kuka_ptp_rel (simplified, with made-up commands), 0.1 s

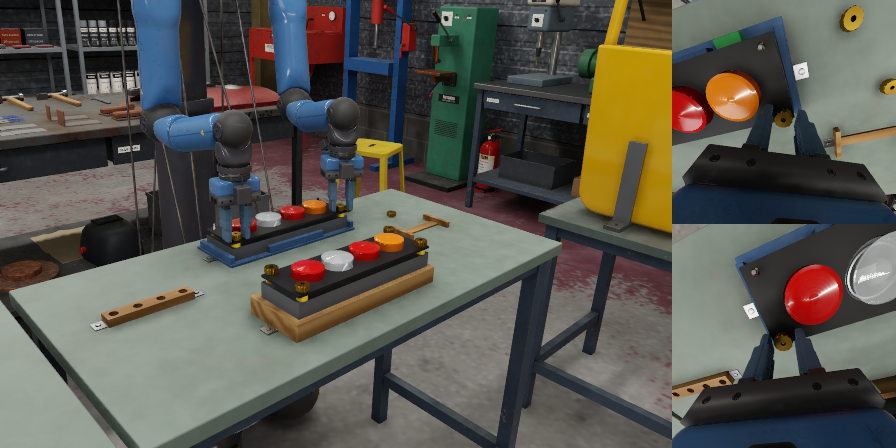R joints 14 -11 115 0 -104 7, 355 -284 65, 0 0 -100, 36 93 0, 32. L joints -31 6 97 0 -102 -7, 418 16 65, 1 0 -100, 61 79 1, 32. Torso joints 769. Base. Camera 1170 -1112 525, -52 77 -35, 82 57 3

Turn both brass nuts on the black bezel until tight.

R: PTP_REL {A1 0.02, A2 -0.04, A3 0.09, A4 0.04, A5 0.11, A6 -11.75}
L: PTP_REL {A1 0.27, A2 -0.03, A3 0.19, A4 0.46, A5 -0.07, A6 11.53}
